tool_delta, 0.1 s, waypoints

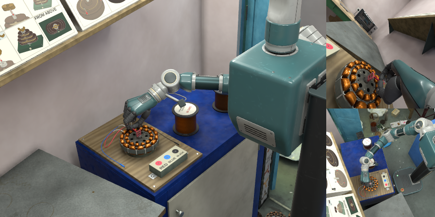R -163 903 1209, -45 88 -14, -67 -44 -60, 0, tips 18 39 106, 19 52 108, 6 44 65, -10 42 58, -22 41 53. Base. Camera 969, -3 56 83, 100 5 0

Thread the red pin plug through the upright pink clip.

R508500498500499501500t500504498i501496498m500500500r500500500l501499501 B500500500
